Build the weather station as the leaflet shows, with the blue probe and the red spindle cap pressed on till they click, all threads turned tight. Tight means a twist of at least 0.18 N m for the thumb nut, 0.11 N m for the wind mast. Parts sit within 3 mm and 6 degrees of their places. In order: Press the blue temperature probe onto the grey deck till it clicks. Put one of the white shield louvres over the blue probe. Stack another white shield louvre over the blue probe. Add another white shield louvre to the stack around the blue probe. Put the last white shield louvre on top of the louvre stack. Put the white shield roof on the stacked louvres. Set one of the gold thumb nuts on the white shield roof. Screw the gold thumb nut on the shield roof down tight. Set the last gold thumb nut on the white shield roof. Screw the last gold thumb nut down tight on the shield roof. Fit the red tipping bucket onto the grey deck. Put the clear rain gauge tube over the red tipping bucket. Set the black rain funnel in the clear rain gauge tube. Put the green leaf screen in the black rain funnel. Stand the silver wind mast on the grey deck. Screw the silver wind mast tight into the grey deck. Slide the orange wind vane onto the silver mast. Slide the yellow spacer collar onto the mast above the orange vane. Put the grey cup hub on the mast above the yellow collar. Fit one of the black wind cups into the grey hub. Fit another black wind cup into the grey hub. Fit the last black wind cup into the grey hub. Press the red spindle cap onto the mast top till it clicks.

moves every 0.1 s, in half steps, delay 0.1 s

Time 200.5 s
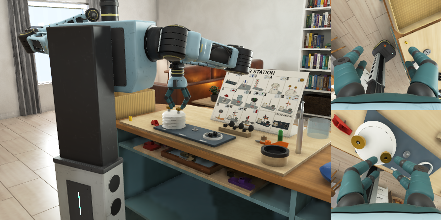C514 R518573574500600500598500483033t519475631i519525631m481524631r481476631e571520520 L416525626500600500595499533094t519555631i519445631m481445631r481555631e354499591

R523500505500342500500
R523498511500342500500
R518498514500342500500
R513500518500342500500
R510502520500344500500
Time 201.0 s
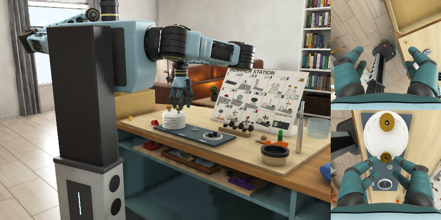C514 R522573576500600500563500578033t519475631i519525631m481524631r481476631e572517518 L416525626500600500595500533094t519555631i519445631m481445631r481555631e354499591

R504512522500344500500
R501522522500350500500
R499520516500388500500
hold
hold
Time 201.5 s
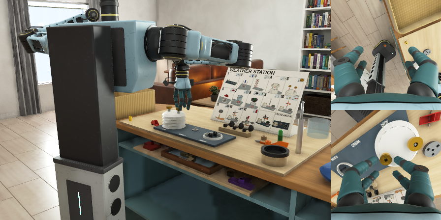C514 R523575580500600500475500597033t519475631i519525631m481524631r481476631e571515521 L416525626500600500595500533094t519555631i519445631m481445631r481555631e354499591

hold
hold
hold
Rt500505500i500495500m500495500r500505500
hold
R500500497500502500500t500505500i500495500m500495500r500505500
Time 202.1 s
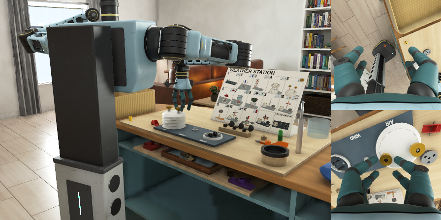C514 R523576581500600500457500590031t519476631i519524631m481523631r481477631e571515522 L416525626500600500595500533094t519555631i519445631m481445631r481555631e354499591

Rt500505500i500495500m500495500r500505500
R499500496500504500500t500508498i500487496m500488496r500512496
R499500496500508500500t500518492i500471486m500473487r500527487
R501500494500524500500t500525487i500462477m500467479r500533479
R503498490500546500500t500520490i500468482m500480488r500520488
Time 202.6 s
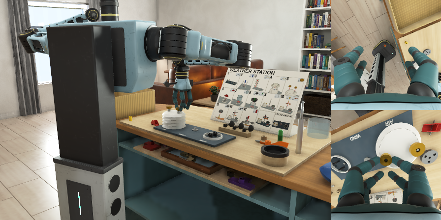C514 R523576581500600500459500591020t519482631i519518631m481507627r481492627e571516522 L416525626500600500595500533094t519555631i519445631m481445631r481555631e354499591

R503498483500582500500t500517493i500472486m500487493r500513493
R502498479500616500500t500515494i500475488m500489495r500511495
R497498475500640500500t500514494m500490495r500510495e507508483
R494498475500650500500i500476489m500491495r500509495e505506487
R490498475500654500500t500513495i500477490r500509496
